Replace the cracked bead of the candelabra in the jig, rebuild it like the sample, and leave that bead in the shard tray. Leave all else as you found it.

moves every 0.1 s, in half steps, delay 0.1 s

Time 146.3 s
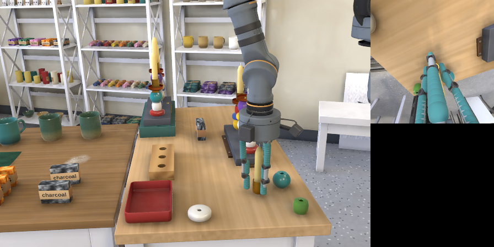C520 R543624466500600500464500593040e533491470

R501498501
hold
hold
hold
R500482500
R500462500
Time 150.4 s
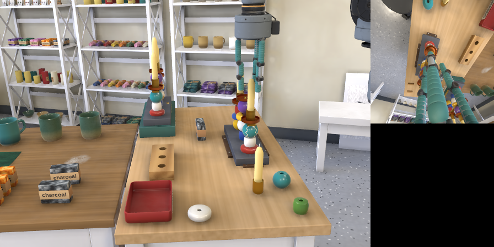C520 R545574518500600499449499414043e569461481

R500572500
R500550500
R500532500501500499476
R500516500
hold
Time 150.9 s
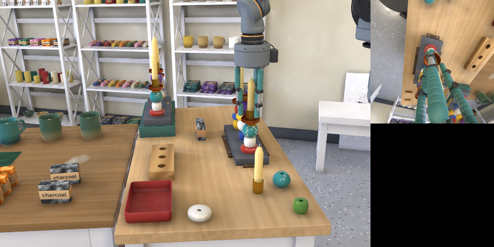C520 R545591518500600500450500414042e564470487

hold
hold
hold
hold
hold
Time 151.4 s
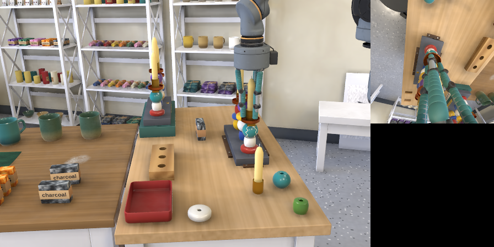C520 R545592518501600500450500414027e564471487

hold
hold
R500498500500490500500
R500498500500474500500
R500498500499440501500
R500498500499408501500
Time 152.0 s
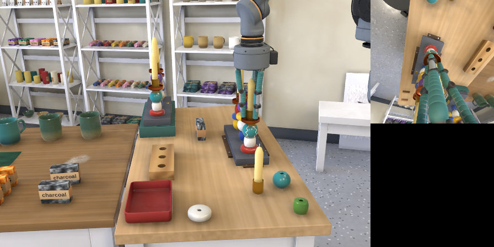C520 R545592518500600500457500410027e564471487

R500498500499392501500
R500498500499390501500
R500498500500390500500
R500498500500390500500
R500498500499390501500
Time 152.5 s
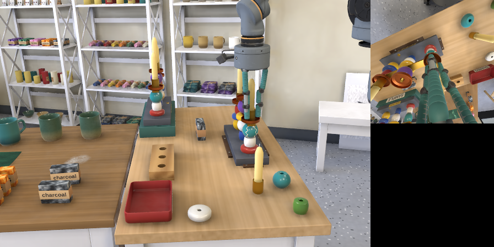C520 R545592518500600500548500412027e563469490

R500498500499390501500
R500498500499390501500
R500498500499390501500
R500498500499390501500
R500498500499390501500
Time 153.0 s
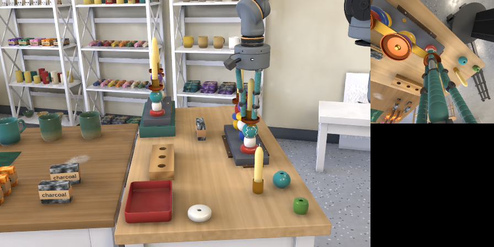C520 R545592518500600500600500495027e563467492

R500498500500392500500
R500496500500390500490
R500496500500390500500e500496503
R500496500499390501500
R500496500500390500500
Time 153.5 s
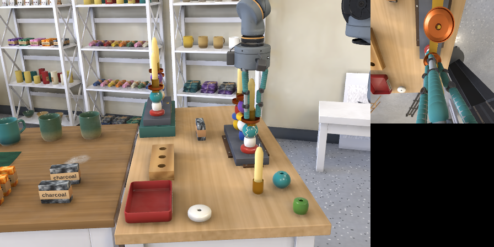C520 R545592518500600500557500582027e563466495

R500496500500390500500
R500498500500388500500
R500496500500388500500
R500496500500390500500
R500496500500390500500
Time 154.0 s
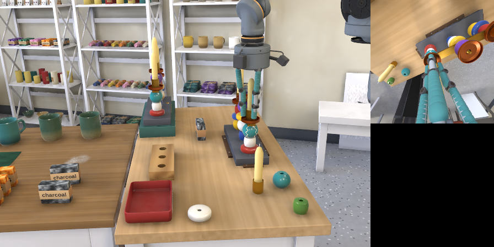C520 R545592518500600500460500591026e562465497

R500496500500390500500
R500496500500390500500
R500496500499392501500
R500496500499398501500
R500496500500434500500
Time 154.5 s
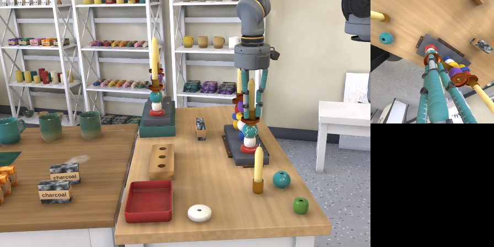C520 R545592518500600500401500514026e562464500

R500496500500476500500
hold
hold
R500498500500518500510
R500498500500542500500
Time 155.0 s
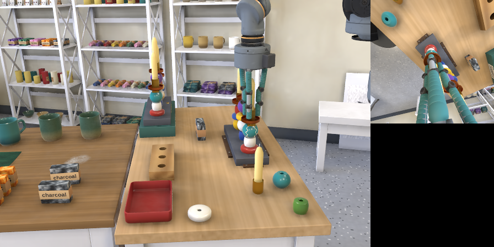C520 R545592518500600500401500485026e563463500

R500498500500572500500
R501500499499598499500
R501502499499610499500e499506484
R500500500500612500500
R500500497501612499500
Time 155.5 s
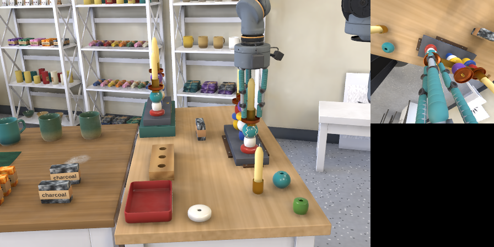C520 R545592518500600500415500552036e562464499

R500500500501612499500
R500502500500612500500
R500500500500612500500
R500500500500612500500
R500500500500612500500
